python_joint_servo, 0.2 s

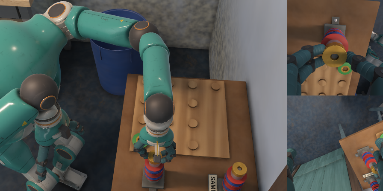R joints 154 80 -83 110 129 -105 -22, 393 -194 299, 0 0 -100, 0 100 0, 126, tips 0 -75 146, 12 74 147, -12 74 147. L joints 130 32 -75 63 -78 98 -94, 571 -25 154, -1 -1 -100, -91 -42 1, 30, tips 0 24 145, 12 -23 146, -12 -22 146. Torso joints 358. Base. Camera 768 -486 1089, -28 54 -79, 88 47 1
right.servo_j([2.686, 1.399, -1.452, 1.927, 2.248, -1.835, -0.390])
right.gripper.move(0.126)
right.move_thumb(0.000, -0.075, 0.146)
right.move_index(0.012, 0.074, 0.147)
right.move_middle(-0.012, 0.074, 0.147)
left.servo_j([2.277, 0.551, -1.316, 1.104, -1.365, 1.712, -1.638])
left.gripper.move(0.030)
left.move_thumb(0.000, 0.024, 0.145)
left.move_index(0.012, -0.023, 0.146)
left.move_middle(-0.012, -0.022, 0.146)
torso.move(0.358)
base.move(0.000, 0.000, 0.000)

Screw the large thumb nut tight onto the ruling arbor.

left.servo_j([2.279, 0.551, -1.315, 1.101, -1.363, 1.713, -1.643])
left.gripper.move(0.017)
left.move_thumb(0.000, 0.023, 0.145)
left.move_index(0.012, -0.022, 0.146)
left.move_middle(-0.012, -0.021, 0.146)
